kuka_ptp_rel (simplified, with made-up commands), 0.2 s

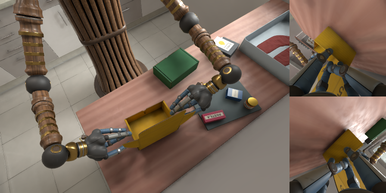R joints 41 43 -53 76 85 -89 -73, 753 -151 856, 0 79 -62, 0 62 79, 0, tips 0 27 160, 30 10 189, -1 37 191, -32 4 189. L joints 43 46 -58 75 91 -86 -74, 756 149 864, -1 -80 -60, 2 60 -80, 0, tips 0 -27 160, 32 -2 190, -1 -35 190, -23 -12 187. Torso joints 304. Base. Camera 960 -72 1575, -44 14 -89, 43 90 -8

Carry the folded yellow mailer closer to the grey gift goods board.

R: PTP_REL {A1 2.38, A2 1.33, A3 0.06, A4 -0.72, A5 1.55, A6 -2.03, A7 -1.50}
R: SET_index({index_x 1.6, index_y -3.3, index_z 0.3})
R: SET_middle({middle_x 0.0, middle_y -1.6, middle_z -0.5})
L: PTP_REL {A1 2.44, A2 0.78, A3 0.93, A4 -0.07, A5 0.70, A6 -2.46, A7 -0.76}
L: SET_index({index_x 0.8, index_y -3.4, index_z 0.1})
L: SET_ring({ring_x -7.9, ring_y 0.7, ring_z 0.7})
